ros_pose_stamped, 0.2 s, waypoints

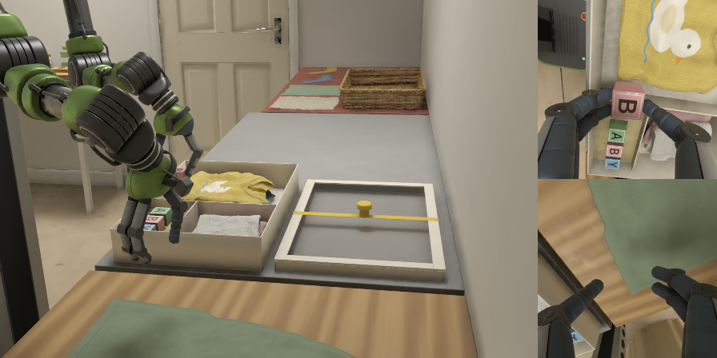R 606 -505 140, 0 0 -100, -34 -94 0, 61, tips 0 -39 145, 12 38 146, -12 39 146. L 474 -78 123, 0 0 -100, 99 10 0, 33, tips 0 25 145, 12 -25 146, -12 -25 147. Base. Camera 1002 -1363 560, -22 92 -32, 97 23 -3
right_pose: {position: {x: 0.6055, y: -0.5054, z: 0.1400}, orientation: {x: -0.985, y: 0.173, z: 0.002, w: 0.001}}
right_gripper: {position: 0.0606}
right_thumb: {thumb_x: 0.0000, thumb_y: -0.0392, thumb_z: 0.1448}
right_index: {index_x: 0.0115, index_y: 0.0384, index_z: 0.1461}
right_middle: {middle_x: -0.0115, middle_y: 0.0385, middle_z: 0.1464}
left_pose: {position: {x: 0.4742, y: -0.0783, z: 0.1225}, orientation: {x: -0.671, y: -0.742, z: -0.001, w: 0.001}}
left_gripper: {position: 0.0329}
left_thumb: {thumb_x: 0.0000, thumb_y: 0.0252, thumb_z: 0.1448}
left_index: {index_x: 0.0115, index_y: -0.0248, index_z: 0.1462}
left_middle: {middle_x: -0.0115, middle_y: -0.0248, middle_z: 0.1465}
base: {forward: 0.0000, left: 0.0000, turn_left: 0.000}

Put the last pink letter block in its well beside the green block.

right_pose: {position: {x: 0.6056, y: -0.5054, z: 0.1399}, orientation: {x: -0.985, y: 0.173, z: 0.002, w: 0.001}}
right_gripper: {position: 0.0608}
right_thumb: {thumb_x: 0.0000, thumb_y: -0.0395, thumb_z: 0.1448}
right_index: {index_x: 0.0115, index_y: 0.0387, index_z: 0.1461}
right_middle: {middle_x: -0.0115, middle_y: 0.0389, middle_z: 0.1464}
left_pose: {position: {x: 0.4725, y: -0.1360, z: 0.1027}, orientation: {x: -0.693, y: -0.721, z: 0.002, w: -0.001}}
left_gripper: {position: 0.0180}
left_thumb: {thumb_x: 0.0000, thumb_y: 0.0134, thumb_z: 0.1414}
left_index: {index_x: 0.0115, index_y: -0.0151, index_z: 0.1434}
left_middle: {middle_x: -0.0115, middle_y: -0.0140, middle_z: 0.1436}
base: {forward: -0.0001, left: 0.0000, turn_left: 0.000}
